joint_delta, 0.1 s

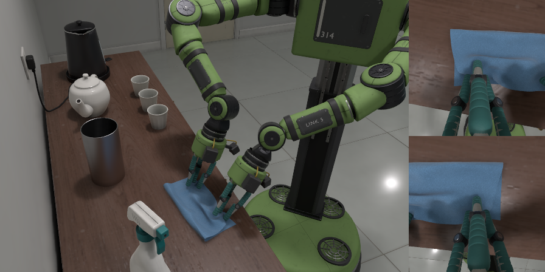R joints 87 45 -124 100 -126 59 -102, 510 -284 19, 31 -22 -92, -12 -97 19, 23. L joints 71 -13 -111 47 59 -37 77, 586 -175 20, 49 -34 -80, -18 -94 29, 23. Torso joints 762. Camera 1203 31 719, -75 -31 -58, -39 92 1

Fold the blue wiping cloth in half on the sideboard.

R500510497497505492487512 L495497506475525505464511 T499
